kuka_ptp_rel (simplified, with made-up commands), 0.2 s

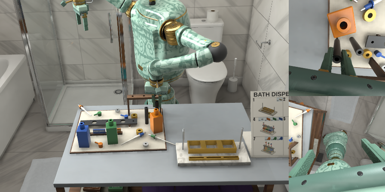R joints 134 27 -102 91 -96 119 -158, 443 -118 419, -1 0 -100, 0 -100 0, 110. L joints 81 100 -93 135 -127 91 62, 270 415 125, -1 0 -100, 80 -60 -1, 18. Torso joints 364. Base. Camera 945 1614 1032, -38 -76 -53, -88 47 -3

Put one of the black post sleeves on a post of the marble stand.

L: PTP_REL {A1 0.70, A2 0.82, A3 2.09, A4 0.76, A5 0.86, A6 2.64, A7 -1.48}
L: GRIP(12.2)
